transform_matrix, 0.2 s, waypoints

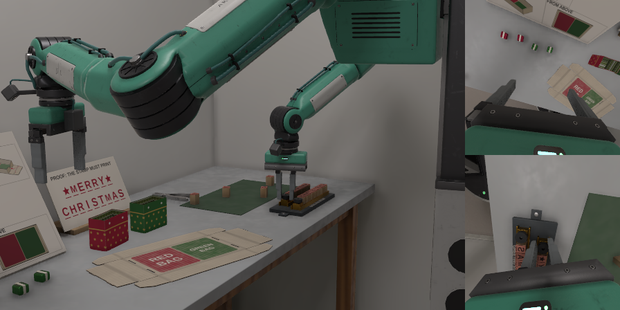R 352 -372 41, 1 0 -100, 99 14 1, 23. L 593 303 234, 0 0 -100, 0 -100 0, 110. Base. Camera -117 1284 486, 35 -92 -19, -94 -35 -1
right matrix: -0.141 0.990 0.005 0.352 0.990 0.141 -0.001 -0.372 -0.001 0.005 -1.000 0.041; gripper: 0.023
left matrix: 1.000 0.000 -0.002 0.593 0.000 -1.000 0.000 0.303 -0.002 0.000 -1.000 0.234; gripper: 0.110
base: 0.000 0.000 0.000

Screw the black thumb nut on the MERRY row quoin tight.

right matrix: 0.364 0.931 0.003 0.356 0.931 -0.364 -0.003 -0.373 -0.001 0.004 -1.000 0.041; gripper: 0.016
left matrix: 1.000 0.000 -0.001 0.593 0.000 -1.000 0.000 0.303 -0.001 0.000 -1.000 0.234
